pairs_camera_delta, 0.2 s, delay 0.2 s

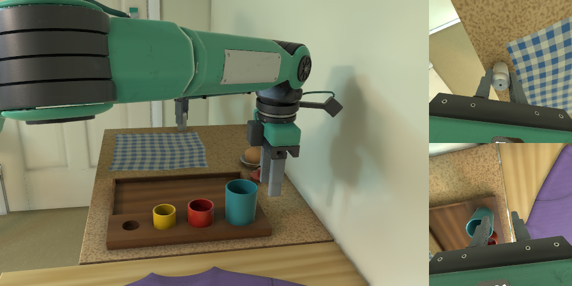R 98 69 706, -3 92 39, 18 39 -90, 39. L -102 -78 1260, -4 92 39, -33 35 -87, 29. Base. Camera 462, 3 -92 -39

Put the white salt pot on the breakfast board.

R: position x=-1 y=+1 z=+0 rotation rx=-0.1 ry=+0.1 rz=-0.1 | L: position x=+0 y=-2 z=-3 rotation rx=+0.0 ry=+0.0 rz=+0.1 grip=-9 | base forward=+0 left=+0 turn_left=+0.0
